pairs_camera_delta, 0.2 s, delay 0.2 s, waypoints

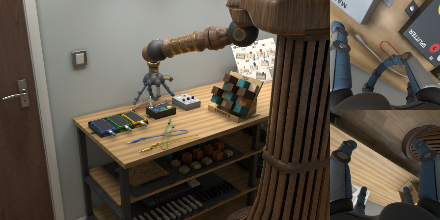R 890 -285 2314, 1 92 39, -93 15 -34, 195, tips 0 -110 179, 109 0 179, 0 109 179, -109 0 179. L -67 -63 2449, 1 92 39, 48 34 -81, 0, tips 0 8 164, 134 0 168, 0 -8 164, -132 0 168. Base. Camera 938, -1 -92 -39

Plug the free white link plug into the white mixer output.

R: position x=+0 y=+0 z=+0 rotation rx=+0.1 ry=+0.0 rz=+0.0 thumb thumb_x=+0 thumb_y=+0 thumb_z=+0 index index_x=+0 index_y=+0 index_z=+0 middle middle_x=+0 middle_y=+0 middle_z=+0 ring ring_x=+0 ring_y=+0 ring_z=+0 | L: position x=-27 y=+19 z=-19 rotation rx=+0.0 ry=-0.5 rz=-0.2 thumb thumb_x=+0 thumb_y=-4 thumb_z=-3 index index_x=+5 index_y=+0 index_z=-4 middle middle_x=+0 middle_y=+5 middle_z=-4 ring ring_x=+0 ring_y=+0 ring_z=+0 | base forward=+0 left=+0 turn_left=+0.0
